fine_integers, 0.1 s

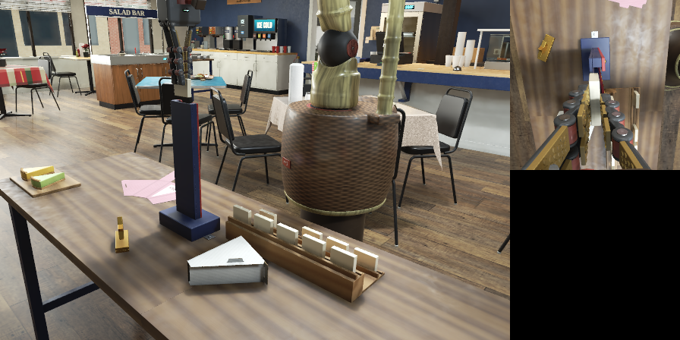R 576 172 414, 0 0 -100, -90 -43 0, 11. Base. Camera 760 1163 511, -34 -88 -32, -94 35 1
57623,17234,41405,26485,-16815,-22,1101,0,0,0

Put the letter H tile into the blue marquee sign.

57520,16913,41225,26475,-16815,-30,29,17,-11,-2
